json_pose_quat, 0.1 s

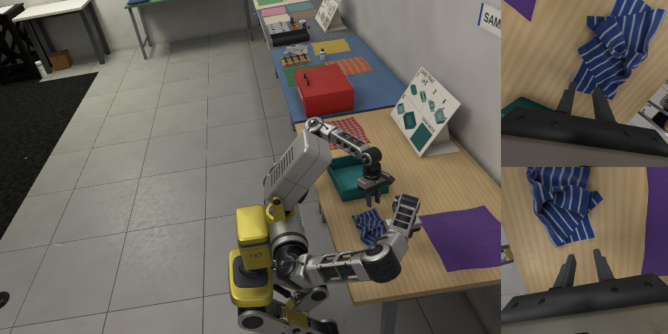R 438 -81 883, -2 17 -98, 100 10 -1, 33. L 421 142 873, 2 -16 -99, -93 -36 4, 31. Base. Camera 12 -1025 2006, -4 80 -59, 99 -7 -15
{"right": {"position": [0.438, -0.081, 0.883], "rotation": [0.067, -0.669, -0.738, -0.057], "gripper": 0.033}, "left": {"position": [0.421, 0.142, 0.873], "rotation": [0.060, 0.823, -0.562, 0.053], "gripper": 0.031}, "base": [0.000, 0.000, 0.000]}

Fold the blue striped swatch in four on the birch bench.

{"right": {"position": [0.442, -0.058, 0.868], "rotation": [0.067, -0.662, -0.744, -0.058]}, "left": {"position": [0.423, 0.145, 0.863], "rotation": [0.058, 0.779, -0.622, 0.060]}}
